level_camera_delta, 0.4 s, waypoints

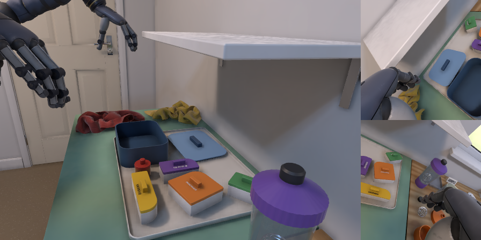R -241 107 363, 0 100 0, 100 0 -6, 96, tips 15 -12 123, 21 106 124, 4 106 125, -13 107 122, -28 104 102. L -221 71 860, 0 100 0, -100 0 6, 96, tips 15 12 123, 21 -106 124, 4 -106 125, -13 -107 122, -28 -104 102. Camera 412, 1 36 93, 100 -3 0

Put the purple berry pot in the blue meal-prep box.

L500500500500500500489i496500500m500544485r500542494l502524507
